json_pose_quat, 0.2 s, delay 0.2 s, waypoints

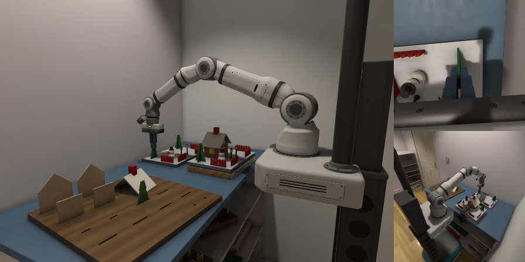R 763 -66 84, 0 0 -100, 100 -4 0, 4. Base. Camera -17 958 387, 45 -88 -17, -89 -45 0
{"arm": {"position": [0.763, -0.066, 0.084], "rotation": [0.000, -0.720, -0.694, 0.000], "gripper": 0.004}, "base": [0.000, 0.000, 0.000]}

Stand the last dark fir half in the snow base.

{"arm": {"position": [0.763, -0.066, 0.080], "rotation": [0.001, -0.720, -0.694, -0.001], "gripper": 0.020}}
